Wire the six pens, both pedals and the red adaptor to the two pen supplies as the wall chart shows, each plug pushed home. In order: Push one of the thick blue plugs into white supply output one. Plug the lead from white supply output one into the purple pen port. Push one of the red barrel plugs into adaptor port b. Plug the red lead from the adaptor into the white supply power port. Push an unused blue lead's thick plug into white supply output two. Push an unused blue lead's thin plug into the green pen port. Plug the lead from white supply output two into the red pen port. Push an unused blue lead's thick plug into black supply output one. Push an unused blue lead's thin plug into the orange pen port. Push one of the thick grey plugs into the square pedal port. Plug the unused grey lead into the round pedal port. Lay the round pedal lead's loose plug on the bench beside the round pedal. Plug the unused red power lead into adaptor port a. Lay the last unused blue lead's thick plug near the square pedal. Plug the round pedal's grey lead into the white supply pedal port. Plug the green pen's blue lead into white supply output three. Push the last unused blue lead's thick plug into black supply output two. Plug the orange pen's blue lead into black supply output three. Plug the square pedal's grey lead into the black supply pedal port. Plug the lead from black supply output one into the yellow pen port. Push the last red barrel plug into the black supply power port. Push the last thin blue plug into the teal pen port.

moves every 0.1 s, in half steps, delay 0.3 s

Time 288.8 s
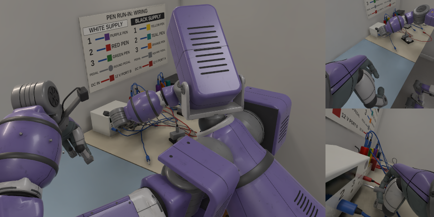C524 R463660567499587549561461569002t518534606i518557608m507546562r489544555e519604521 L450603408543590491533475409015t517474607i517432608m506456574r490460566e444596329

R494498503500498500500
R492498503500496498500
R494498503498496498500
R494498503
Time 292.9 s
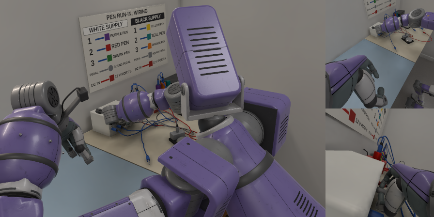C524 R454659574498587549559462571004t514533605i518559608m507546562r489544555e510607515 L450603408543590491533475409015t517474607i517432608m506456574r490460566e444596329

R506466481500494500500t500501500i499503500m500500501r500499501
R521460471498486500500t502501501m500499505r500498505
R532458464492472503500i500501500m500499506
R534458462489460505500t502499501m500500506r500499505
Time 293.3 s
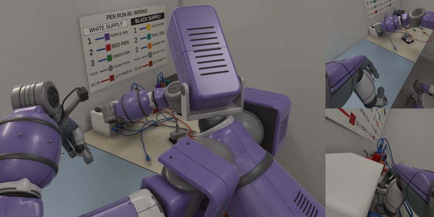C524 R453656572498587548557462572009t514530605i518563608m507546563r489543556e511604516 L450603408543590491533475409015t517474607i517432608m506456574r490460566e444596329

R532458460485452506500t502499501m500500506r501499505e609446550
R526460463484450504500m500499505r501499505e605454536
R520462461484450502500m500499504e598466527
R515462460486452502500e589478520
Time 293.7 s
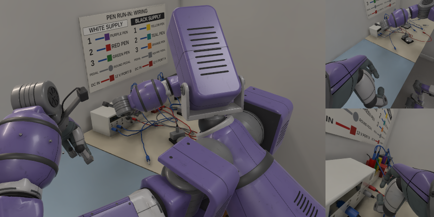C524 R459647564483590540538468587009t517530606i518564608m507545570r490541562e530593527 L450603408543590491533475409015t517474607i517432608m506456574r490460566e444596329

R513458458486454502500r500500501e580480513
R509460461488460499500
R505474473492474499500
hold
